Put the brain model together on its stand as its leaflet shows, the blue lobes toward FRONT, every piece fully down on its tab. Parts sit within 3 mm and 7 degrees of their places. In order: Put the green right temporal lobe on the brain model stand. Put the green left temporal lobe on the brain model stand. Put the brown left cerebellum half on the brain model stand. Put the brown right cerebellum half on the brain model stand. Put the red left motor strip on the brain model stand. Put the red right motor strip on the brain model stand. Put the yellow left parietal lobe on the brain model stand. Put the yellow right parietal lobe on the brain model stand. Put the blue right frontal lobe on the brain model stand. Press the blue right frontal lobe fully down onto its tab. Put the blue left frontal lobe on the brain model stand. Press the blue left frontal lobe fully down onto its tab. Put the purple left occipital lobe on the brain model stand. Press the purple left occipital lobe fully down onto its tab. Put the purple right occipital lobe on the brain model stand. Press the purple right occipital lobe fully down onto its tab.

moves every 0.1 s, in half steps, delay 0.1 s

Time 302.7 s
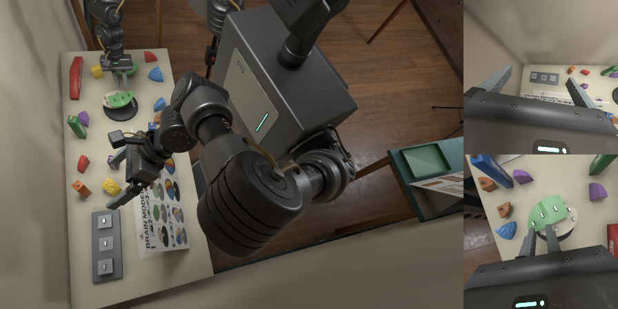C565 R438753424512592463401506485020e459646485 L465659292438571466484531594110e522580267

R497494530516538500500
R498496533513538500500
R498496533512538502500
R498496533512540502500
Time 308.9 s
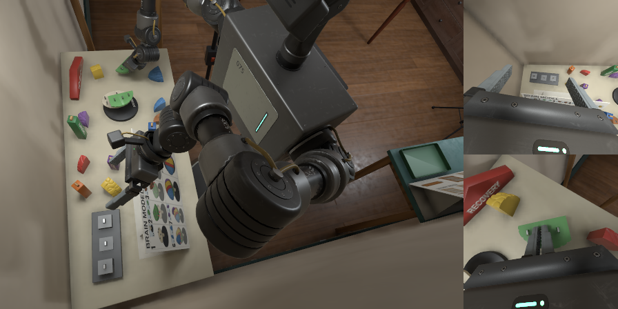C565 R432772469446579528542496590005e465658488 L465659292438571466484531594110e522580267

R499484481503466477500
R499486481502464479500
R501486482504464480500
R500486479503464481500
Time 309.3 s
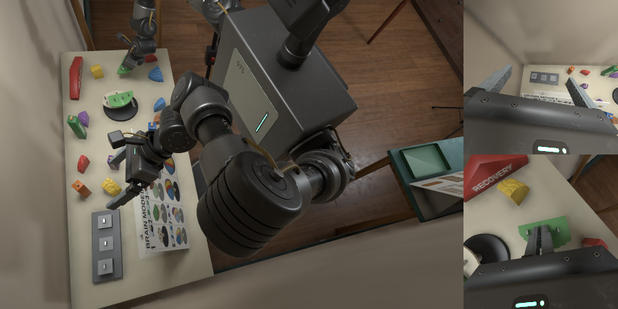C565 R432770466452586520521490597005e467654491 L465659292438571466484531594110e522580267

R500486479501464482500
R501488478500462484500
R500488479500462484500
R499488477500462484500
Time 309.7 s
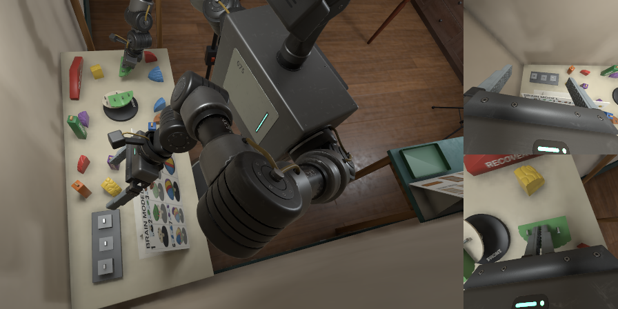C565 R432767462460591509495487599005e469650493 L465659292438571466484531594110e522580267

R500488479499460486500
R501488478498460487500
R501488478496462486500
R500486475496460486500
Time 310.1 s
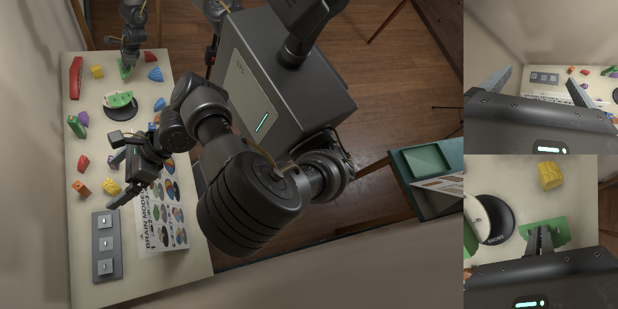C565 R432765457469595497464491593005e470648494 L465659292438571466484531594110e522580267

R499486477495460488500
R500488479494460490500
R501488478493460492500
R501488478492460494500
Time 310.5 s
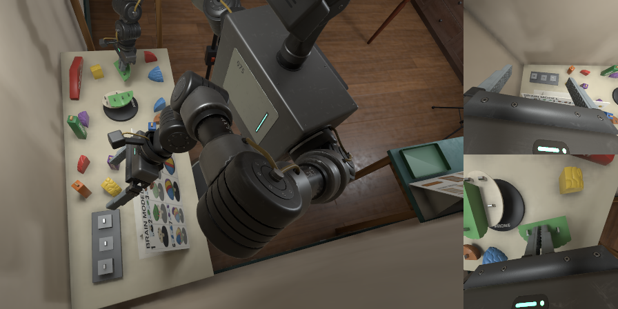C565 R432763453480597486439498579005e470647494 L465659292438571466484531594110e522580267

R501488478492462494500
R501488478491460495500
R500488475489460494500
R499488477488460496500
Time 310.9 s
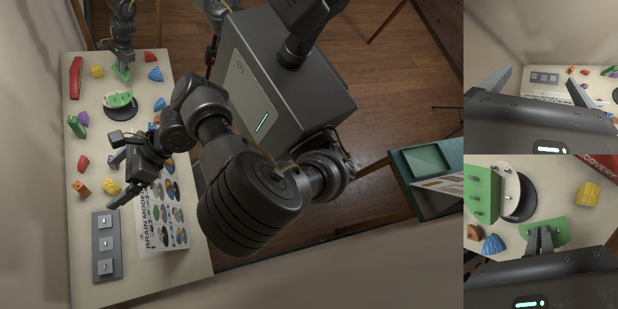C565 R432761449487597478422504562005e470647494 L465659292438571466484531594110e522580267

R499488477488460496500
R501488478488460498500
R502486476487460500500
R502486476487462500500
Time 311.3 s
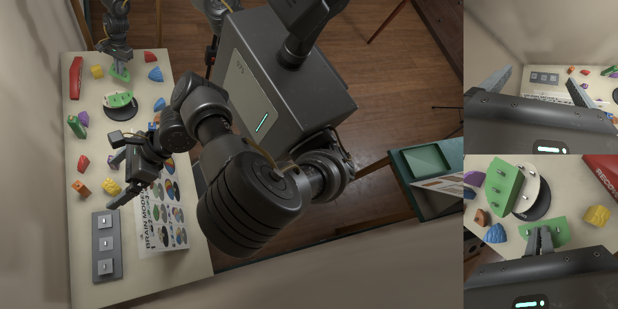C565 R431758444499594466407511534005e468647492 L465659292438571466484531594110e522580267

R501488478484462500500
R501488478484462500500
R501488478483462502500
R500488475482464504500e481502485
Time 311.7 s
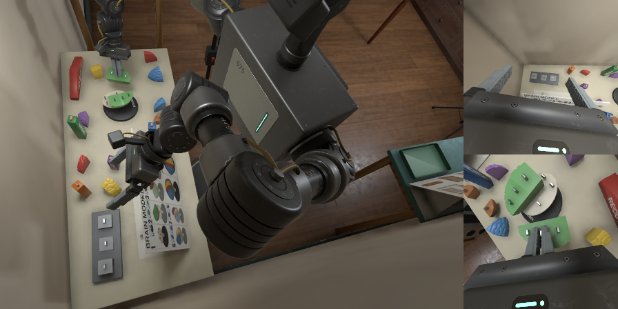C565 R432756440507591458401513511005e466648491 L465659292438571466484531594110e522580267

R500488475480464503500
R501488478480464503500
R501490478479464505500
R502492476478466507500
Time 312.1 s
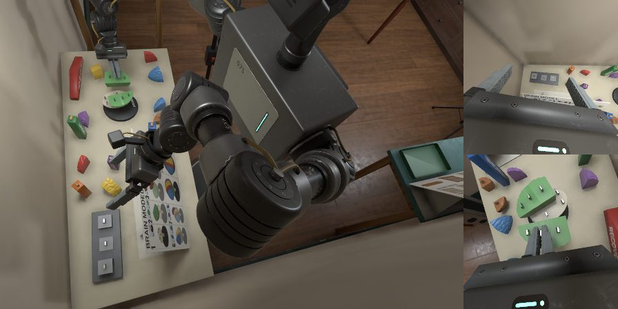C565 R432754435517585450402510484005e462649487 L465659292438571466484531594110e522580267

R502494476478468507500
R505498478482474504500
R504504480486480504500
R505512482
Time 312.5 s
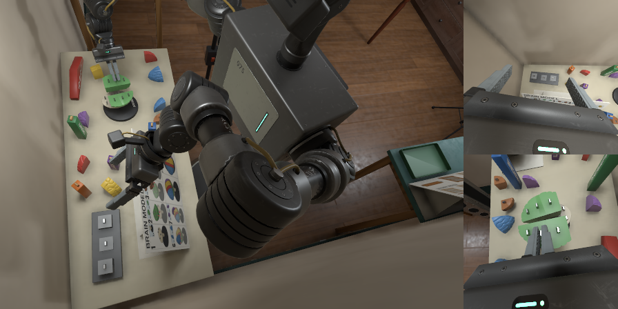C565 R432753430527577442408502460005e458652483 L465659292438571466484531594110e522580267

R505516487497496501500
R505512491
hold
hold
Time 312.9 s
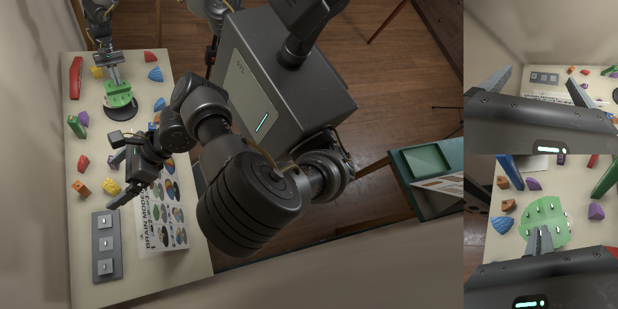C565 R433756427528576442410501457005e456653481 L465659292438571466484531594110e522580267

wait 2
R502502496
R502506496
R504504497
R503502499
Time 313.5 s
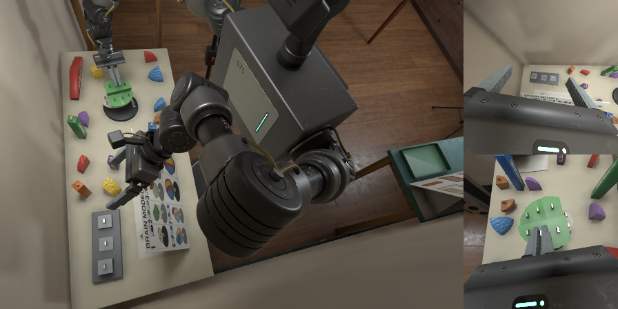C565 R433757427528576442410500457005e456654481 L465659292438571466484531594110e522580267

R503504499
R501508498
R500510500
R500510500
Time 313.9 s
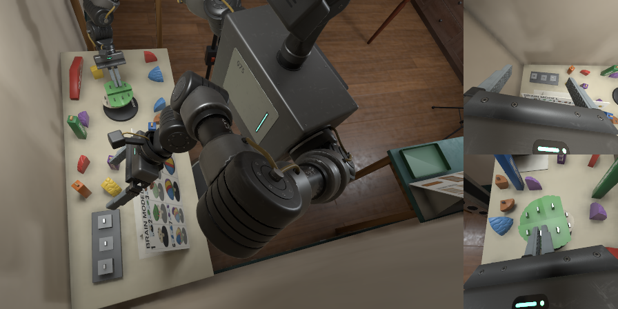C565 R433758427528576442410501457005e456654481 L465659292438571466484531594110e522580267

R500510500
R501510498
hold
hold
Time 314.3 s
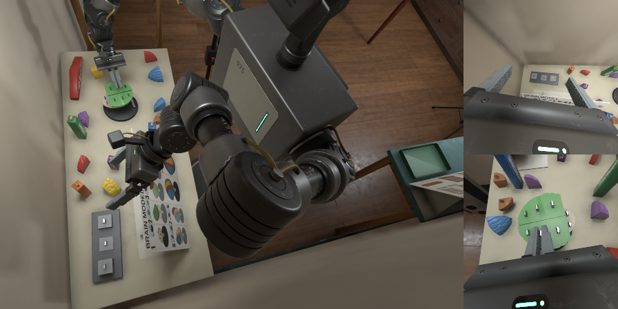C565 R433760427528576442410501457005e456656479 L465659292438571466484531594110e522580267

hold
R500500500500500500515
R500498500
R499490502
R499480506
